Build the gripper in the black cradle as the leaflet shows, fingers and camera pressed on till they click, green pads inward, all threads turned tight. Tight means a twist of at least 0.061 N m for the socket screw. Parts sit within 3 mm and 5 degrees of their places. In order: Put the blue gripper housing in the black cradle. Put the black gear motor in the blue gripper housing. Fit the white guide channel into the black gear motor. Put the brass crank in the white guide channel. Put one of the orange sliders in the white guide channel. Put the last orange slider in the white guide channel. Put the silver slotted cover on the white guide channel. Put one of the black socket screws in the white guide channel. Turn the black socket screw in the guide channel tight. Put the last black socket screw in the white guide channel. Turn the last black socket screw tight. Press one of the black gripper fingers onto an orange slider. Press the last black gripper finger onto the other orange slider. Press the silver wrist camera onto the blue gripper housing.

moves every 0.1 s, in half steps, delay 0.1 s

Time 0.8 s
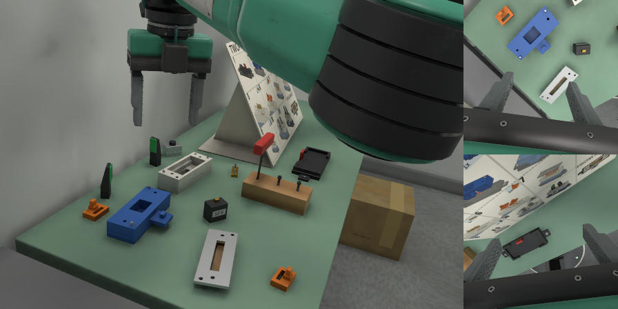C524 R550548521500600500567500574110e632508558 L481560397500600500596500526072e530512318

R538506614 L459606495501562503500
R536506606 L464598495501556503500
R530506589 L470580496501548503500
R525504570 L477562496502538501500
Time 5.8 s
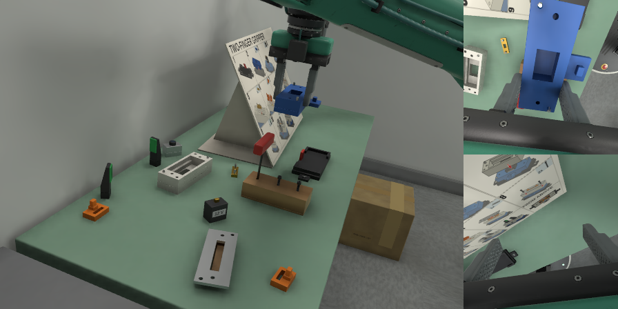C524 R559550552500600500567500574110e650510568 L540561453499600499593500464049e511494363

L584578567
L583580564500502500500
L574580559500502500500
L560576548
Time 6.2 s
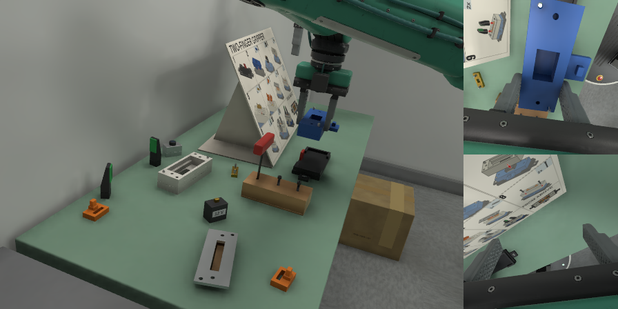C524 R559550552500600500567500574110e650510568 L556577466499600499593500463049e508496388

L539566529503502499500
L520546514e502526536
L510522503e503508518
Le501502505
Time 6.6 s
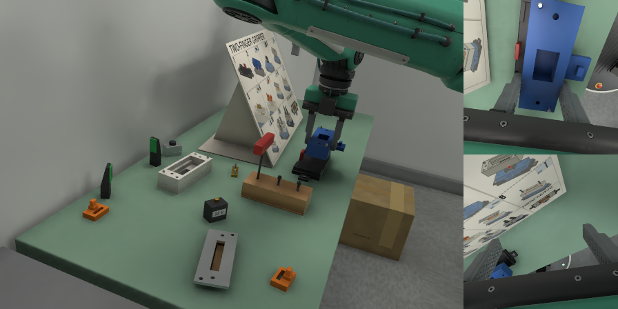C524 R559550552500600500567500574110e650510568 L563589472500600500593500462049e509503403

hold
L501498498
L498502499
L498504499
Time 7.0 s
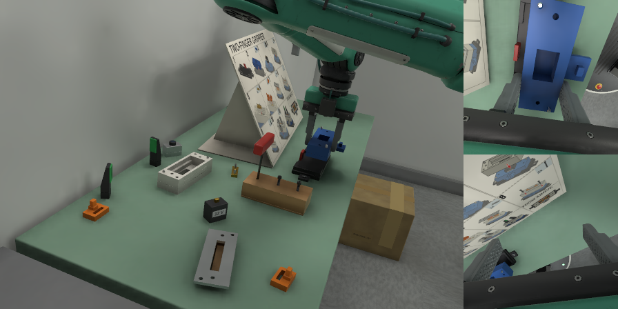C524 R559550552500600500567500574110e650510568 L563590472500600500593500462049e509503404

L496506500
L496506500
L496508500
L496508500
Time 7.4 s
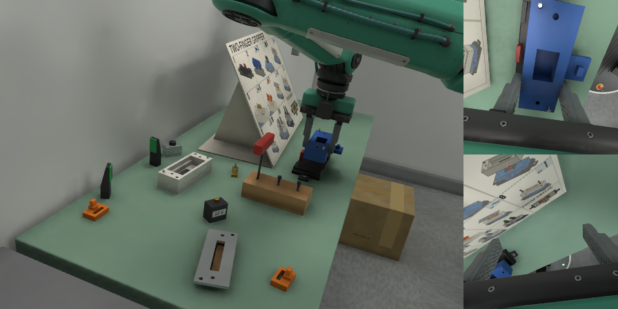C524 R559550552500600500567500574110e650510568 L562591472500600500593500462049e508504403

L496506500
L496506500500502500500
L497506501
L498508499
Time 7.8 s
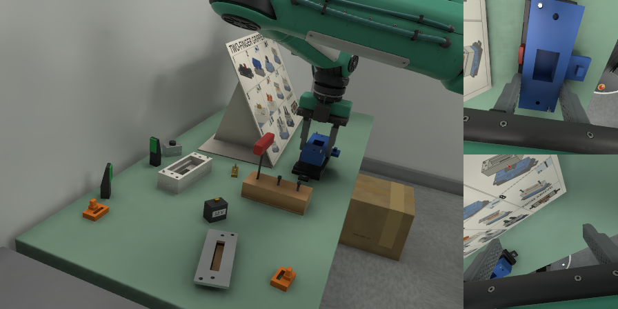C524 R559550552500600500567500574110e650510568 L561594472500600500592500461049e508505403

L498506499502500501500
L498506499
L500506500
L501506498
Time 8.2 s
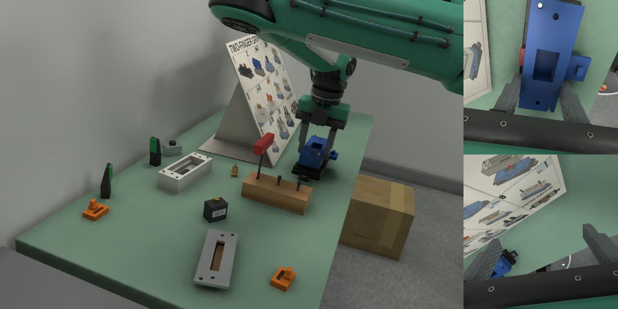C524 R559550552500600500567500574110e650510568 L560595472500600500592500461049e508506403

L501504498
L501504498
L501504498
L503506499
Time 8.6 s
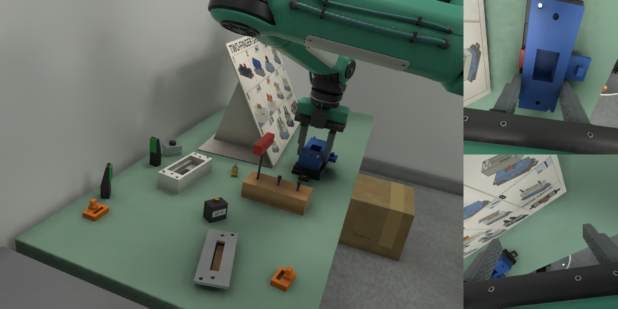C524 R559550552500600500567500574110e650510568 L560597472500600501592501461049e508507403

L503508499
L503506499
L501502498
hold
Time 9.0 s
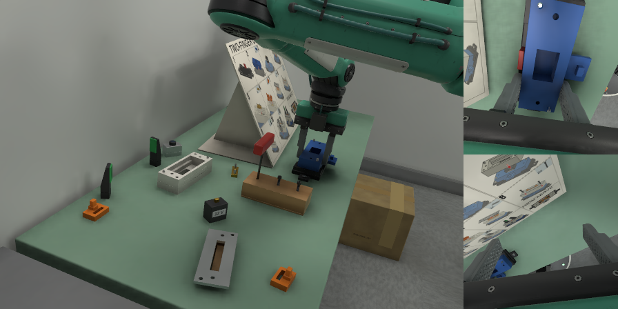C524 R559550552500600500567500574110e650510568 L560598472500600500592500461049e508508404

hold
hold
L501502498500500500512
hold
hold
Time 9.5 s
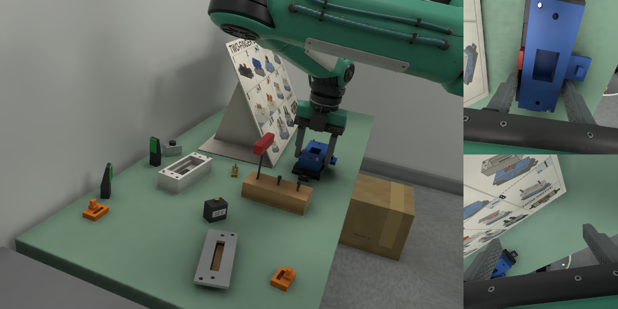C524 R559550552500600500567500574110e650510568 L560599472500600500592500462061e508508404

L502498501
L502486501
L503466499
L496440491500504500500e502462480
